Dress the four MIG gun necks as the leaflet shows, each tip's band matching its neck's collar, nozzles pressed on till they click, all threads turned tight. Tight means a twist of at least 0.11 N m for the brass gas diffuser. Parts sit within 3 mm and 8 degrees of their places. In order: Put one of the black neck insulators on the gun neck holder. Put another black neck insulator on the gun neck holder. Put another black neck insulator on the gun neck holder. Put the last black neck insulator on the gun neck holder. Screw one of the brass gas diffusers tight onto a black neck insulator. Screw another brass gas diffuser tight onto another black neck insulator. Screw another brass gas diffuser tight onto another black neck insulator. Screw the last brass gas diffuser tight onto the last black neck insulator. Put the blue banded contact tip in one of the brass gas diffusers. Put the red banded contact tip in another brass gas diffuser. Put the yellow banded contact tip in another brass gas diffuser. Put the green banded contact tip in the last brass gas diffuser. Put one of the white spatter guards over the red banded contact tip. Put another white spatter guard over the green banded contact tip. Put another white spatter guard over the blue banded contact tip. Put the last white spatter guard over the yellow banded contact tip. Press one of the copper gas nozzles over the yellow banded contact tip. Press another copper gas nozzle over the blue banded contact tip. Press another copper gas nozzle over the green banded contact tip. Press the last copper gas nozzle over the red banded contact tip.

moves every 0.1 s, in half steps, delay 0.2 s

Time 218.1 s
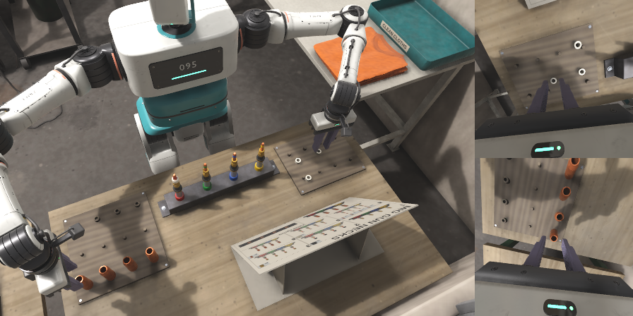C558 R402720295500600500550500413042e361656358 L574735407500600500404500470029e591665481

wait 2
L500512500
L501526502
L501532502
L502530499
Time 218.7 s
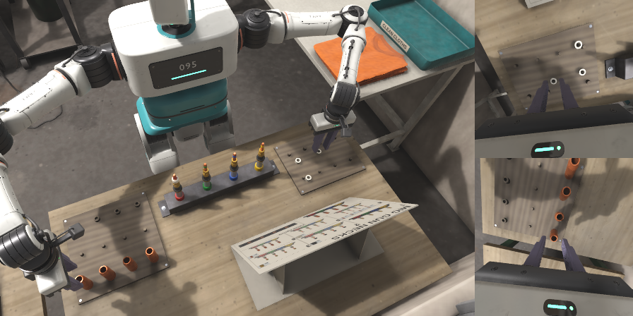C558 R402720295500600500550500413042e361656358 L574737407500600500404500470029e591665481

L500524500
L500516500
hold
hold
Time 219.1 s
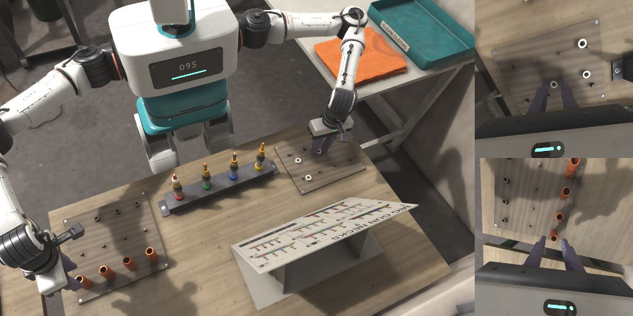C558 R402720295500600500550500413042e361656358 L574743408500600500404500470029e591666480

L500500500500500500471
hold
hold
hold
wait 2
